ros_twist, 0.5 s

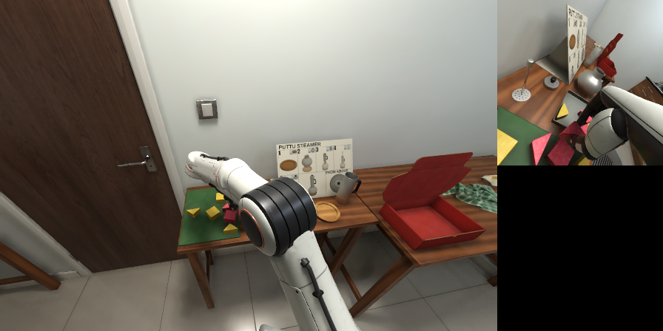R 542 361 889, 0 0 -100, 34 -94 0, 8, tips 22 46 176, 22 88 178, 10 63 90, -14 61 80, -32 60 72. Camera 26 181 1522, 78 21 -59, 26 -97 0

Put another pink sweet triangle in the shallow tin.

twist: {linear: {x: 0.052, y: -0.052, z: -0.020}, angular: {x: -0.01, y: 0.00, z: -0.51}}
gripper: {position: 0.000}
thumb: {thumb_x: 0.000, thumb_y: 0.000, thumb_z: 0.000}
index: {index_x: 0.000, index_y: 0.000, index_z: 0.000}
middle: {middle_x: 0.000, middle_y: 0.000, middle_z: 0.000}
ring: {ring_x: 0.000, ring_y: 0.000, ring_z: 0.000}
little: {little_x: 0.000, little_y: 0.000, little_z: 0.000}
